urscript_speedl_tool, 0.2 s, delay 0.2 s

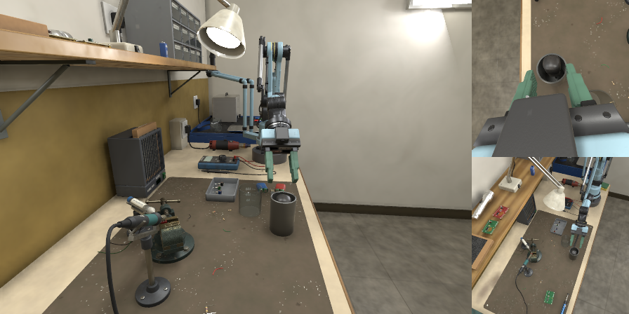R 112 236 553, 0 72 -70, -100 0 0, 48. Camera 367, 0 32 95, 100 0 0

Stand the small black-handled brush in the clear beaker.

speedl(in_tool([-0.226, 0.004, -0.085, -0.07, -0.47, 0.11]), a=5)
rq_move(140)
